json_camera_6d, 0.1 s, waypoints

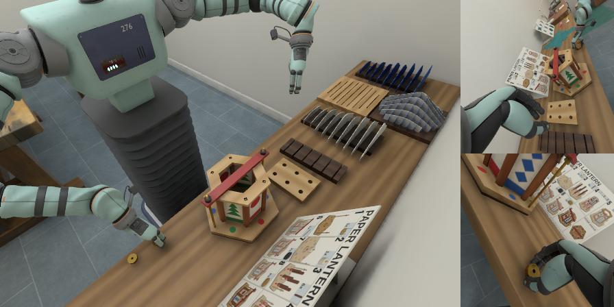R -226 265 697, 7 67 74, 87 32 -37, 21, tips 13 23 104, 20 56 105, 5 56 105. L 194 -203 707, 7 67 74, 9 -74 66, 13, tips 13 -27 104, 18 -52 106, 4 -52 105. Base. Camera 689, -7 -67 -74
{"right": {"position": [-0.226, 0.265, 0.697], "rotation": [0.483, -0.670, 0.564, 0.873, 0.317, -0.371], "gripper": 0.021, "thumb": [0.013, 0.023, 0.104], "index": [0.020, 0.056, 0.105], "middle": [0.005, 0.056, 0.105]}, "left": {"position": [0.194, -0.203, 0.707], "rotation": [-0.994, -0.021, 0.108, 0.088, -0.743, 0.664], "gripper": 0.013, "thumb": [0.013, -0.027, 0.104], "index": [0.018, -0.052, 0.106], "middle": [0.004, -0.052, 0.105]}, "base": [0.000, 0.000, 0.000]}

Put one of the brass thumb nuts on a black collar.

{"right": {"position": [-0.226, 0.264, 0.696], "rotation": [0.483, -0.671, 0.562, 0.873, 0.322, -0.366], "gripper": 0.006, "thumb": [0.014, 0.030, 0.102], "index": [0.019, 0.050, 0.104], "middle": [0.006, 0.051, 0.104]}, "left": {"position": [0.194, -0.203, 0.708], "rotation": [-0.994, -0.022, 0.110, 0.091, -0.741, 0.665], "gripper": 0.013, "thumb": [0.013, -0.026, 0.104], "index": [0.018, -0.052, 0.106], "middle": [0.004, -0.052, 0.105]}, "base": [0.000, 0.000, 0.000]}
